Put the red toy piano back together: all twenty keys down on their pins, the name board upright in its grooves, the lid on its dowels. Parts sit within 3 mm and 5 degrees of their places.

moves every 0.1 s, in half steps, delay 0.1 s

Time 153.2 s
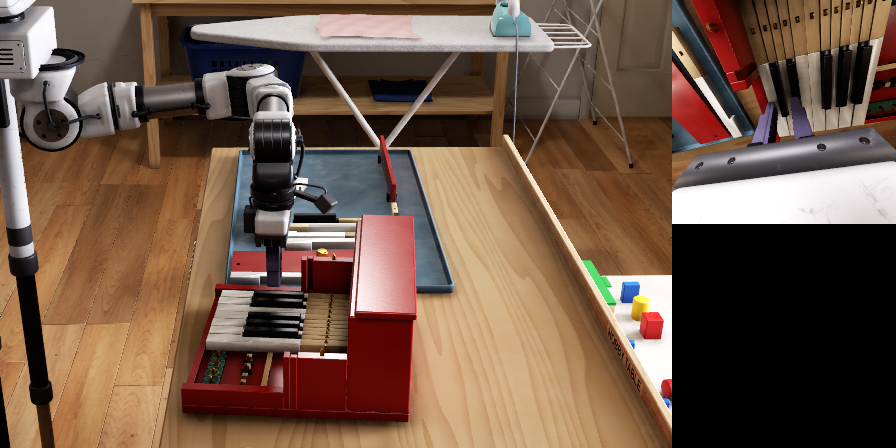C524 R477694630501600500497500400020e465642717

R501510615
R502518607502498501500
R502528590502498501500
R502534565
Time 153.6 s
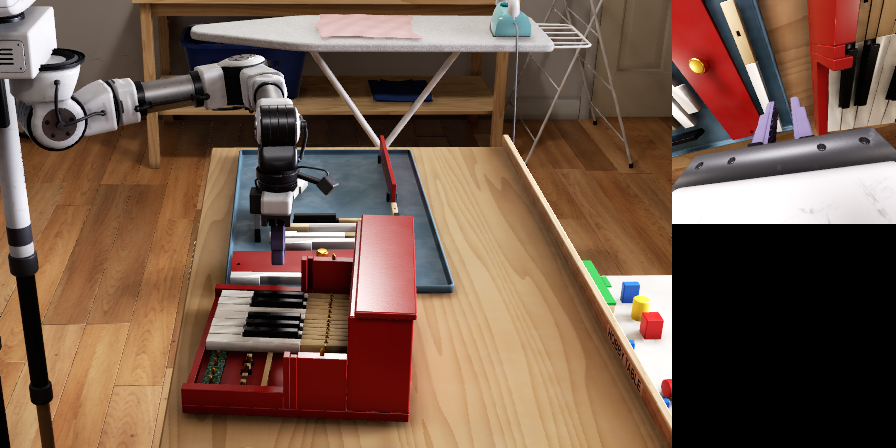C524 R478696653501600500498500400020e459644740

R500532535
R500524515
hold
hold
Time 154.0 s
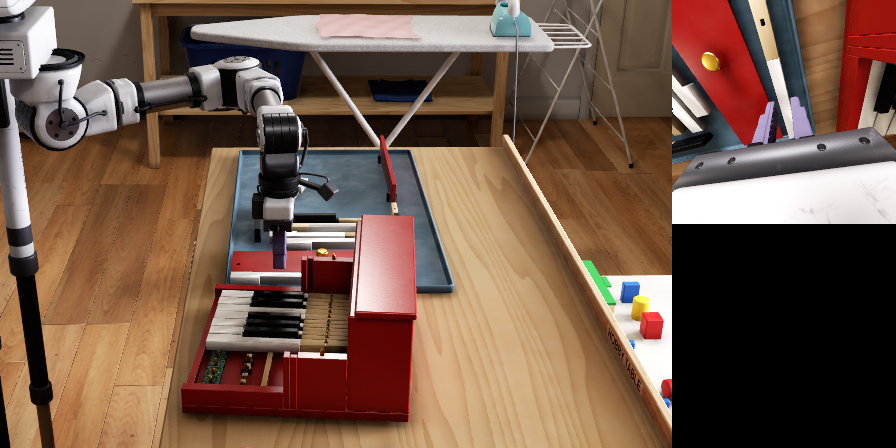C524 R478702660500600500498500400020e455647748

hold
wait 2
R502508501
R504516501
R502522501
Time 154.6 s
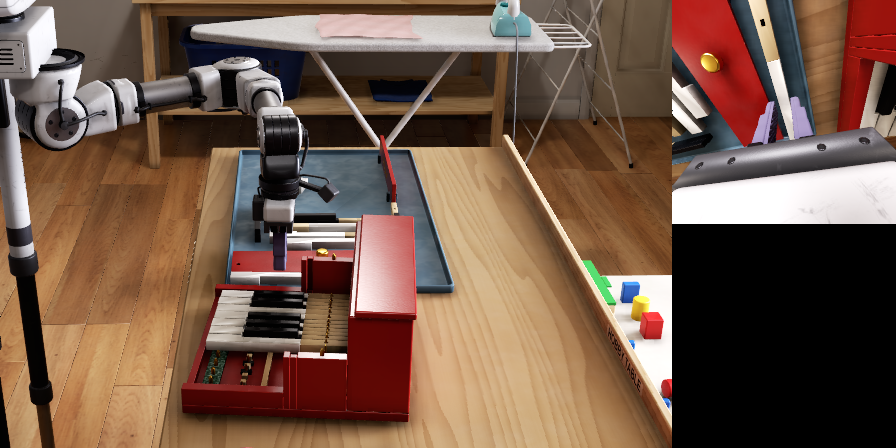C524 R478703660500600500498500400020e455648748

R500524500500498500500
R500518500
R502512501e502514499
hold
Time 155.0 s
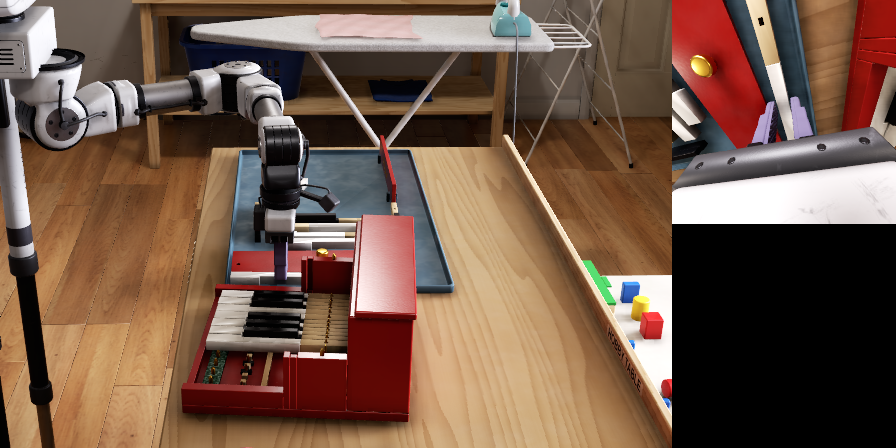C524 R478707660500600500499500400020e455650748

hold
hold
R498500499500500500489
hold
R500500500
